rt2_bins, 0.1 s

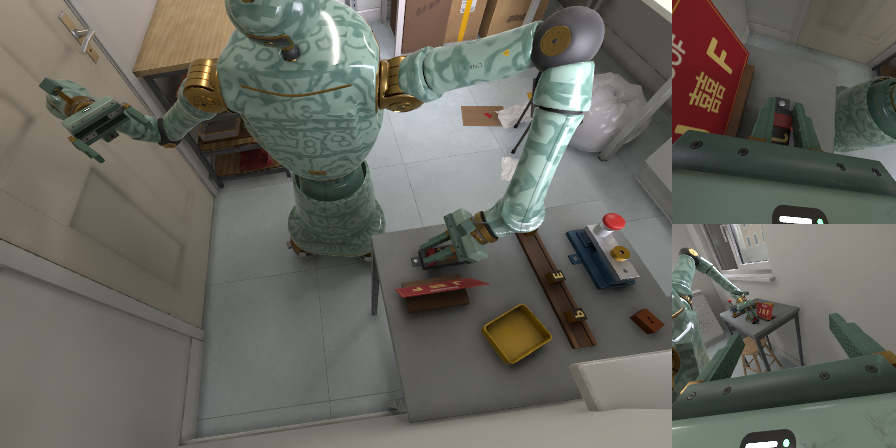R 358 -344 299, 49 87 -7, 87 -49 6, 110. L 459 322 45, 16 -72 -68, -97 -24 2, 23. Base. Camera 784 205 732, -49 -14 -86, -11 99 -9

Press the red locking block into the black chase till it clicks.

0 128 128 128 128 128 128 0 128 128 126 128 128 128 224 128 128 128
